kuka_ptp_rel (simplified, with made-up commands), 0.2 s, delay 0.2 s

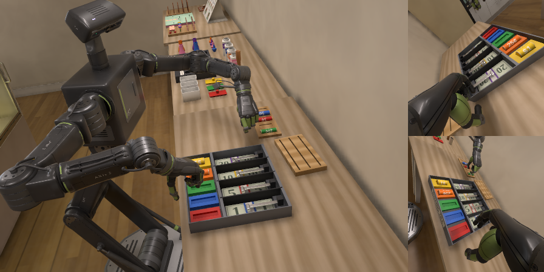R joints 92 97 -88 122 109 -60 -31, 353 -343 181, 1 0 -100, 63 78 0, 59, tips 15 10 124, 24 84 125, 7 84 126, -10 40 66, -21 39 59. L joints 69 42 -71 93 94 -62 -33, 495 108 97, -1 0 -100, -24 97 0, 18, tips 17 -24 107, 17 -69 108, 6 -44 74, -10 -40 66, -21 -39 60. Torso joints 452. Base. Camera 598 -1096 847, -19 83 -53, 98 14 -12

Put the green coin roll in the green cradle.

R: GRIP(58.3)
L: PTP_REL {A1 0.29, A2 -1.52, A3 1.96, A4 -10.83, A5 2.96, A6 -3.66, A7 -9.60}
L: GRIP(5.6)
L: SET_thumb({thumb_x 0.5, thumb_y -4.0, thumb_z -1.6})
L: SET_index({index_x 1.1, index_y 4.2, index_z -1.9})
L: SET_middle({middle_x 0.2, middle_y 0.2, middle_z -1.1})
L: SET_little({little_x -0.1, little_y -0.6, little_z -1.0})
